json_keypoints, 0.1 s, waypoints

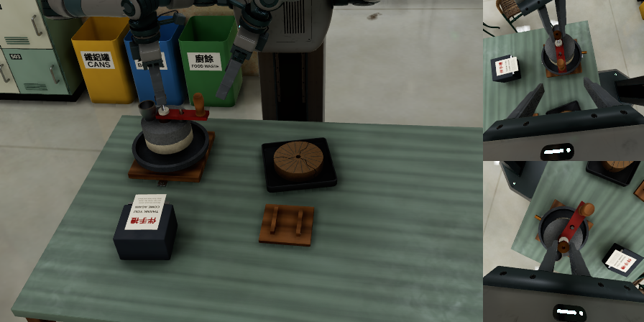R 514 -263 205, 0 0 -100, 92 39 0, 29. L 511 -83 255, 0 -45 -89, -100 -1 0, 103. Base. Camera 1606 221 961, -74 -19 -65, -18 98 -9
{"right": {"points": [513.9, -263.5, 325.5, 491.7, -272.9, 205.4, 536.6, -254.0, 205.5]}, "left": {"points": [510.9, -29.3, 362.6, 450.1, -83.8, 255.3, 572.8, -83.0, 255.6]}, "base": [0.0, 0.0, 0.000]}

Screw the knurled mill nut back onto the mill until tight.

{"right": {"points": [515.5, -261.2, 317.5, 497.0, -269.0, 197.4, 534.5, -253.2, 197.5]}, "left": {"points": [511.6, -29.8, 362.3, 450.6, -84.2, 255.2, 573.3, -84.2, 255.6]}, "base": [-0.2, -0.2, 0.000]}
